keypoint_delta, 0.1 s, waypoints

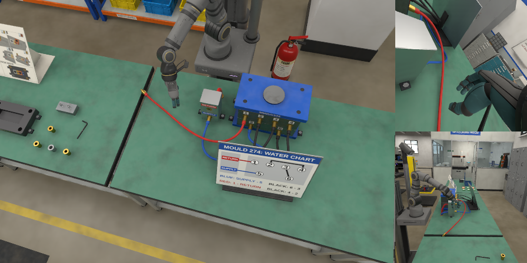R -169 1116 651, -3 100 3, 11 3 -99, 30, tips 13 18 104, 18 60 105, 3 61 105. Base. Camera 1268, -6 91 41, 100 7 0

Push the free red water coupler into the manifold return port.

R444526545495497507463499518t500500500i500500500m500499500 B500499500
